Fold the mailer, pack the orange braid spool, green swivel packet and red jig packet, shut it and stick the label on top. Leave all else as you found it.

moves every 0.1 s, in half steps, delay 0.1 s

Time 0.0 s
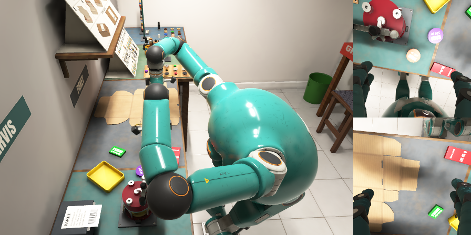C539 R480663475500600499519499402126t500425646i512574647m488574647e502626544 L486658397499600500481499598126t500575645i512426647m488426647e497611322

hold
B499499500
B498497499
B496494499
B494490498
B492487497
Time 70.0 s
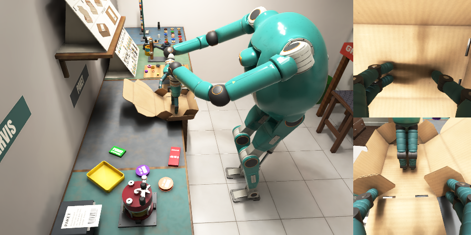C539 R494694556508557418401496488116t500433645i512566647m488566647e559651632 L501704524500600500509500400063t500541645i512461646m488461646e546645463

R494502551
R495502533
hold
hold
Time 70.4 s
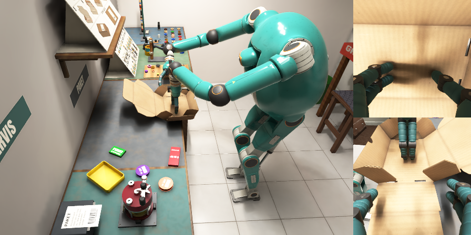C539 R493694565507557418401496488116t500432645i512566647m488566647e560650635 L501704524500600500509500400063t500541645i512461646m488461646e546645463

hold
R497506497502498499500t500496500i500504500m500504500
R495510494501496497500t500488497i500513497m500512497
R494512492501496497500t500481492i500520492m500520492
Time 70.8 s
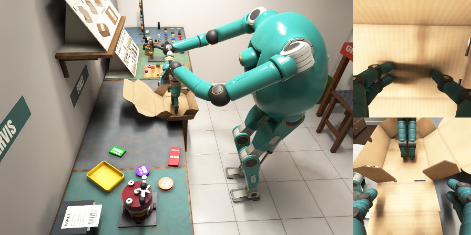C539 R493695564508557419401496487121t500430645i512568647m488569647e560649634 L501704524500600500509500400063t500541645i512461646m488461646e546645463

R495512494501496497500t500477486i500525486m500525486
R493512494499496498500t500476483i500526484m500526484
R495512494499496498500
R495512494502494499500i500510493
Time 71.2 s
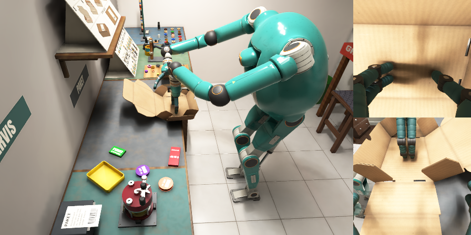C539 R492697563512557419401498484126t500404631i512596633m488596633e557650630 L501704524500600500509501400063t500541645i512461646m488461646e546645463

R492512493502494499500
R493512494
R495512494499496498500
R495512494501494497500
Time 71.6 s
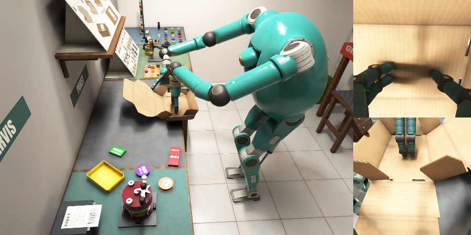C539 R491699561515557419402498480126t500398626i512602629m488602629e554650626 L501704524500600500509500400063t500541645i512461646m488461646e546645463

R492512493
R492512493502496499500
R493512494499494498500
R495512494
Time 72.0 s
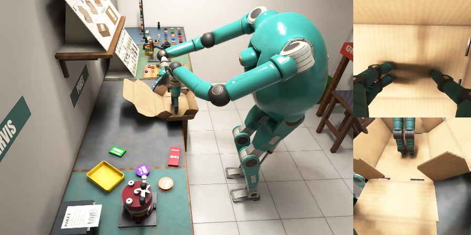C539 R490702560519558420403500477126t500398626i512602629m488602629e551649620 L501704524500600500509500400063t500541645i512461646m488461646e546645463

R495510494502496499500
R497508497
hold
hold
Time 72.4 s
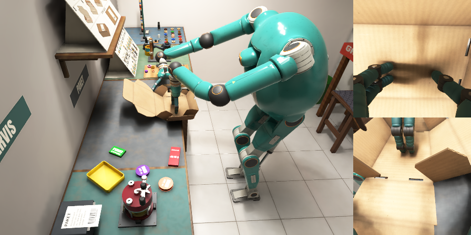C539 R489703559521558421403500474126t500398626i512602629m488602629e548648615 L501704524500600500509500400063t500541645i512461646m488461646e546645463

hold
R494500487494500496500
R491502475488500497500
R495502469490500498500
R504502474495500498500
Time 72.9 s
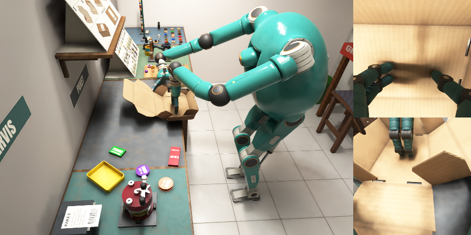C539 R488703556522554419403500474126t500398626i512602629m488602629e546648610 L501704524500600500509501400063t500541645i512461646m488461646e546645463

R515500480
R526502489503500501500
R531500495505502502500e531518559
R531500497507502501500
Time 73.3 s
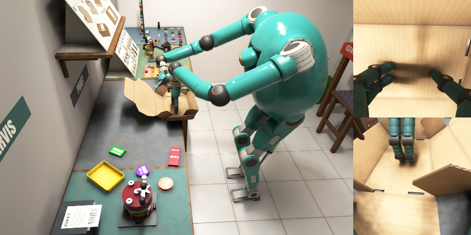C539 R491703552522553418403500474126t500398626i512602629m488602629e549651613 L501704524500600500509501400063t500541645i512461646m488461646e546645463

R532502494507502501500
R532502492505504502500
R528504485504514500500
R521506478502522499500
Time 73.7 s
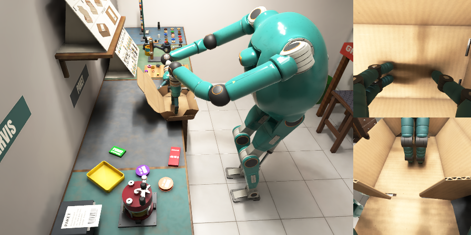C539 R497703551518557420403500478126t500398626i512603628m488602629e556653624 L501704524500600500509500400064t500542645i512461646m488461646e546645463

R513506481500514500500
R507506490499504498500
hold
Ri500499501
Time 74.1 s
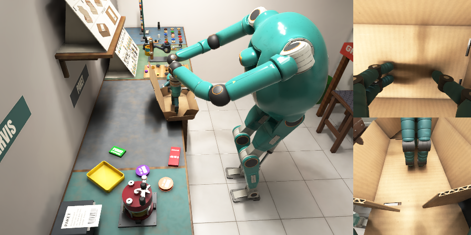C539 R500703548508557418401500489126t500398626i512603628m488602629e561656630 L501704524500600500509500400064t500542645i512461646m488461646e546645463

Rt500504504m500495503
R499502498497496499500t500512510m500487509
R497500497495496498500t500502501i500496503m500499501 L500512500
R495498498492498497500t500501500i500495504m500501500
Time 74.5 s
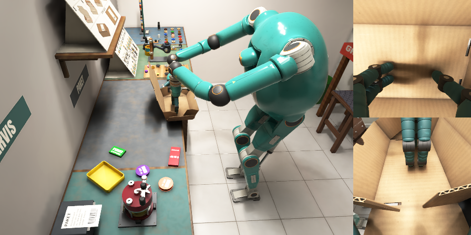C539 R500703549509556418401499489126t500404632i512604627m488595634e561656630 L501704524500600500509500400064t500542645i512461646m488461646e546645463

R491496500492498497500t500501500i500493505m500501499
R491496500492498497500t500505503i500491505m500495502
R491494500493500499500i500492505 L497510499
R492496501493500499500i500496503
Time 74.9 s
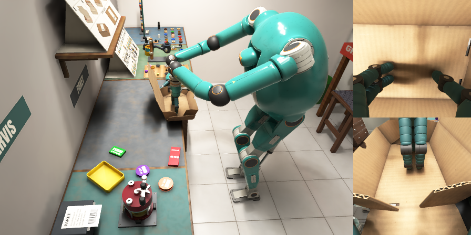C539 R498702549510551414401500489126t500405631i512596632m488594634e561657628 L501704524500600500509500400064t500542645i512461646m488461646e546645464

R494496501493500499500t500503503i500499501m500498501 L500504500
R496496500496500500500t500504503i500499501m500498502 L500476500
Rt500504503i500498501m500497502 L500444500m500497501
Rt500505503i500493503m500496502 L500426500t500501500i500498500m500498500
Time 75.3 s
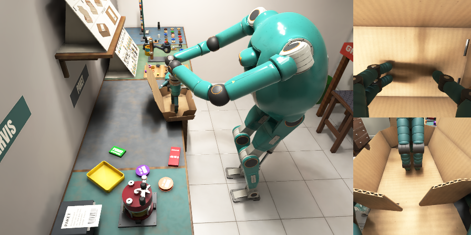C539 R497701549510547412401500489126t500408634i512595634m488592635e561658627 L500701524500600500509500400067t500543645i512459646m488459646e546645463

Rt500506504i500491505m500495503 L504432498
Rt500506504m500495502 L505440487504500500500m500499500
Rt500507504i500493504m500495502 L509442472509498500500
Rt500507505i500493504m500495503 L518446446511496500500
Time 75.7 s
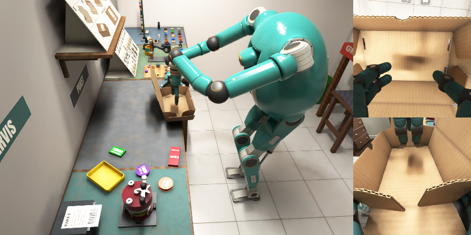C539 R497701549510547412401500489126t500413637i512589636m488586638e561657627 L501686522499600503509503400069t500544645i512457646m488457646e544639460

Rt500507504m500495502 L524450426511498500500e519488410
Ri500494503 L526460412511498500500e527474394
Rt500503502i500495503m500498501 L526468407512498501500e537474396
Rt500500501i500497502m500502500 L522482411512498501500
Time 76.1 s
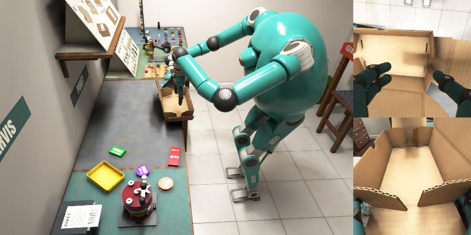C539 R497700549510547412401500489126t500416639i512586638m488581640e561657627 L505676506498599511511511401069t500544645i512457646m488457647e547636442

Rt500498499i500499501m500504499 L520496417511498500500
L516500418511500500500
Ri500498502 L513500417513500501500
Rt500499500 L512502414513500501500
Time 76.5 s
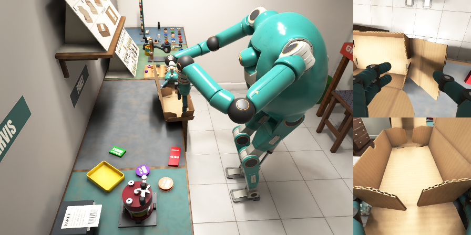C539 R497701549510547412401500489126t500414638i512587638m488584640e561657627 L509674487497598520512520403069t500544645i512457646m488457647e558634423

Ri500498501m500501499 L511504412512500501500
Ri500498501m500502499 L511504412512500501500
L509506417512500501500
Ri500499501 L505504447507500501500
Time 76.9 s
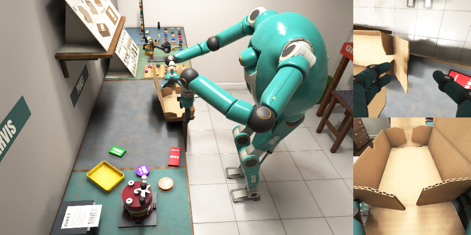C539 R497701549510547412401500489126t500412637i512587638m488585639e561657627 L511675468497596529512529405069t500544645i512457646m488457647e572633410

Rt500501500 L501502482
hold
Ri500499501
hold
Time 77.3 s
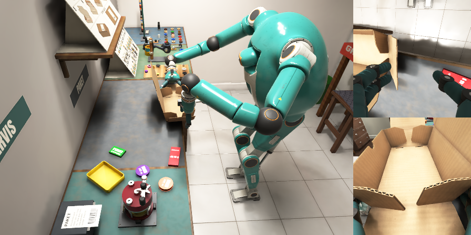C539 R497701549510547412401500489126t500412637i512588638m488586639e561657627 L511675464496595531512531406069t500544645i512457646m488457647e576632406

hold
Ri500498501 L502502499
L503502501
hold
